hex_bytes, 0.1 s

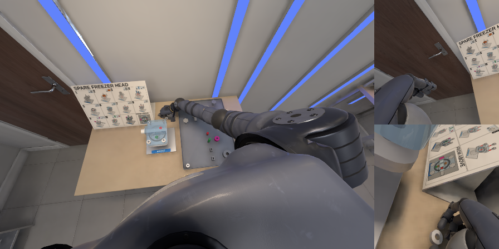R -151 796 465, -3 100 0, -97 -3 23, 16, tips 17 25 106, 17 68 107, 6 43 74, -10 40 66, -21 39 59. L -568 255 39, 0 100 0, 48 0 -88, 96, tips 15 12 123, 21 -106 124, 4 -106 125, -13 -107 122, -28 -104 102. Base. Head -29 62. Camera 791, 0 89 46, 100 0 0

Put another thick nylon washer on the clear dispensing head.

800800800800800800DB18008008008057EB8028008008007FB7FE7F28027FE7F3800800800800800800000800800800800800800800800800800800800800800800800800800800800
